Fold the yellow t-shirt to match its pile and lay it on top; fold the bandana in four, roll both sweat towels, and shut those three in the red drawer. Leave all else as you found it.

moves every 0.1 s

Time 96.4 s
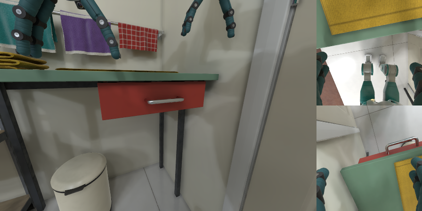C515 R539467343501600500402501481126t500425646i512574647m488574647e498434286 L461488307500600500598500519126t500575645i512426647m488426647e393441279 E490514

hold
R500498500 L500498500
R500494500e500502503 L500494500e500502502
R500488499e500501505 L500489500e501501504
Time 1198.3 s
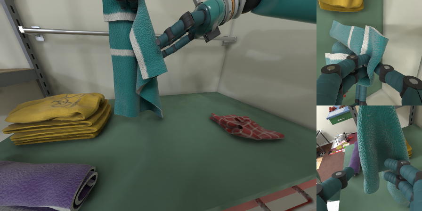C525 R504496321414547479490524597048t500467645i512532647m488532647e599490279 L485473325493586551490449585002t500512644i512493647m488493647e420418265 E500524

R488506497
R489506498
R489506498
R493504499
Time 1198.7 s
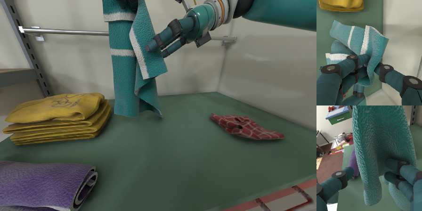C525 R498499320414547479490524597048t500467645i512532647m488532647e597492280 L485473325493586551490449585002t500512644i512493647m488493647e420418265 E500524

R497502499
hold
hold
hold
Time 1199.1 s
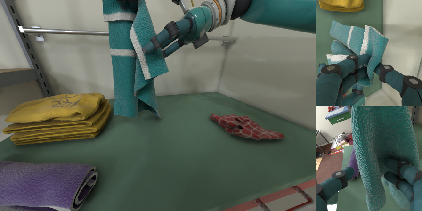C525 R498499320414547479490524597048t500467645i512532647m488532647e596492280 L485473325493586551490449585002t500512644i512493647m488493647e420418265 E500524

hold
hold
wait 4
Rt500504500i500496500m500496500
Rt500505500i500495500m500495500
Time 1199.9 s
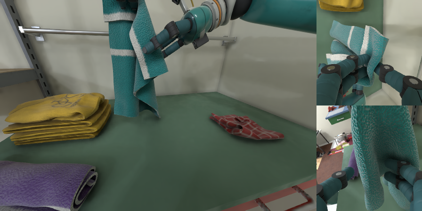C525 R498499320414547479490524597046t500468645i512531647m488531647e596492280 L485473325493586551490449585002t500512644i512493647m488493647e420418265 E500524

R501500501i500495500m500495500
Rt500505500i500495500m500495500
Rt500505500i500495500m500495500
Rt500505500i500495500m500495500
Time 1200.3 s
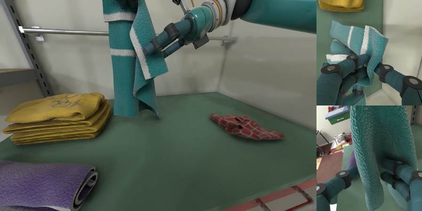C525 R498499320414547479490524597034t500474645i512525647m488525647e596492280 L485473325493586551490449585002t500512644i512493647m488493647e420418265 E500524

Rt500505500i500495500m500495500
Rt500504500i500495500m500495500
Rt500504500i500495500m500495500
Rt500504500i500495500m500495500
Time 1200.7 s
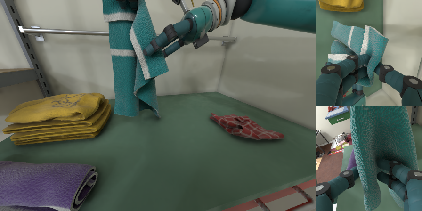C525 R498499320414547479490524597022t500480645i512519647m488519647e596492280 L485473325493586551490449585002t500512644i512493647m488493647e420418265 E500524

Rt500504500i500495500m500495500
Rt500504500i500495500m500495500
Rt500504500i500495500m500495500
Rt500504500i500495500m500495500
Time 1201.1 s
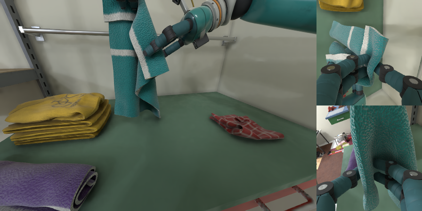C525 R498499320414547479490524597012t500485645i512514647m488513647e596492280 L485473325493586551490449585002t500512644i512493647m488493647e420418265 E500524

Rt500504500i500495500m500495500
Rt500504500i500495500m500495500
Rt500505500i500494500m500495500
Rt500505500i500494500m500494500
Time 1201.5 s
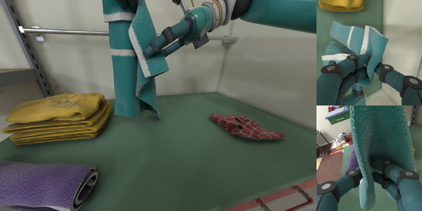C525 R498499320414547479490524597005t500488646i512509647m488509647e596492280 L485473325493586551490449585002t500512644i512493647m488493647e420418265 E500524

Rt500506499i500493499m500493499
Rt500502499i500492499m500492499
Rt500506498i500494498m500495498
Rt500511496i500491496m500492496
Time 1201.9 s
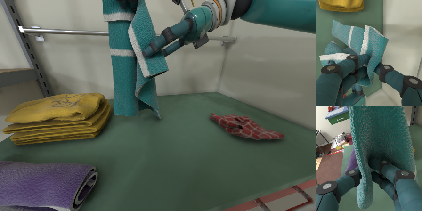C525 R498499320414547479490524597003t500486647i512506649m488507648e596492280 L485473325493586551490449585002t500512644i512493647m488493647e420418265 E500524

Rt500516493i500489494m500489494
Rt500516493
hold
R500499500i500489495
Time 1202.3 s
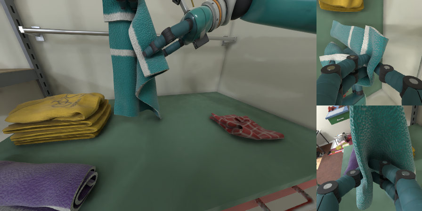C525 R498499320414547479490524597001t500488647i512506648m488507648e596492280 L485473325493586551490449585002t500512644i512493647m488493647e420418265 E500524

R501499500
hold
hold
hold
